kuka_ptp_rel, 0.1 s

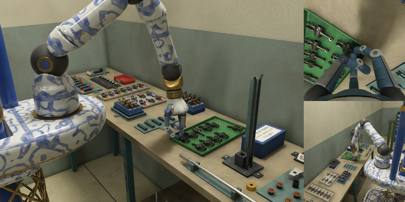R joints 32 47 19 115 -58 31 -60, 442 -169 16, -4 -21 -98, -7 98 -21, 14, tips 0 28 100, 8 2 143, -8 1 143. Torso joints 523. Base. Camera -178 -898 539, 53 77 -37, 81 -58 -4

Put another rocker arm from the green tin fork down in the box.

PTP_REL {A1 0.35, A2 -0.61, A3 0.44, A4 0.22, A5 0.46, A6 0.40, A7 -0.49}
GRIP(0.0)
